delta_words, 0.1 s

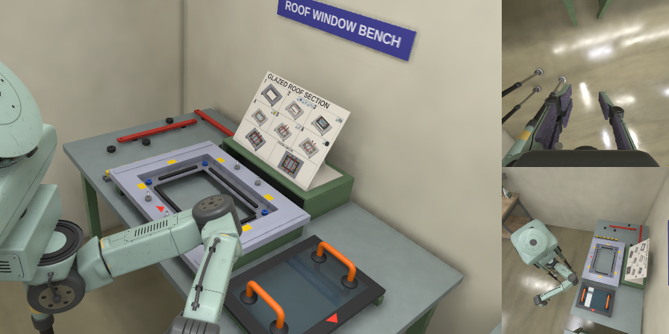R -53 804 381, -7 100 -6, 42 -3 -91, 46. Base. Camera 953, 5 53 85, 100 -8 0

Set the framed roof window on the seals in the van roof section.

R right 31 up 6 away 43 tipnear 1 ccw 9 tipleft 2 B500500500
